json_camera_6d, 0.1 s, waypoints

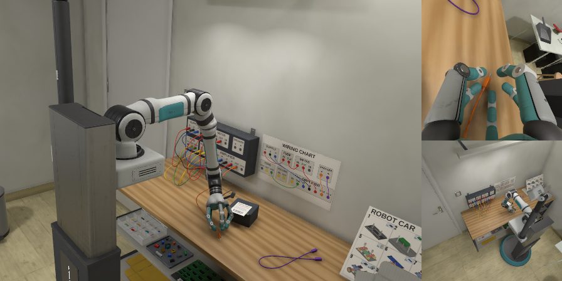R 41 386 1532, 10 87 -48, -99 14 5, 42, tips 0 -29 147, 27 -9 146, 17 24 147, -17 24 146, -28 -9 146. Base. Camera 1688, 9 -94 -34
{"arm": {"position": [0.041, 0.386, 1.532], "rotation": [-0.115, -0.472, -0.874, -0.988, 0.145, 0.051], "gripper": 0.042, "thumb": [0.000, -0.029, 0.147], "index": [0.027, -0.009, 0.146], "middle": [0.017, 0.024, 0.147], "ring": [-0.017, 0.024, 0.146], "little": [-0.028, -0.009, 0.146]}, "base": [0.000, 0.000, 0.000]}

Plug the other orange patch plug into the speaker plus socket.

{"arm": {"position": [0.039, 0.410, 1.529], "rotation": [-0.109, -0.472, -0.875, -0.988, 0.148, 0.043], "gripper": 0.042, "thumb": [0.000, -0.029, 0.147], "index": [0.027, -0.009, 0.146], "middle": [0.017, 0.023, 0.147], "ring": [-0.017, 0.024, 0.146], "little": [-0.028, -0.009, 0.146]}, "base": [0.000, 0.000, 0.000]}
